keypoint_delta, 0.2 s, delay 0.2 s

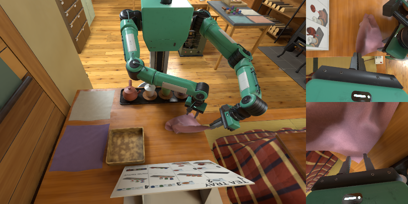R 257 702 499, 0 100 1, -87 0 49, 40. L 319 610 364, -47 88 5, 9 -1 100, 2. Base. Camera 725, 2 76 65, 100 -2 0

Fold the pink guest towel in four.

R501503500 L500500500500500505500500496 B500500500
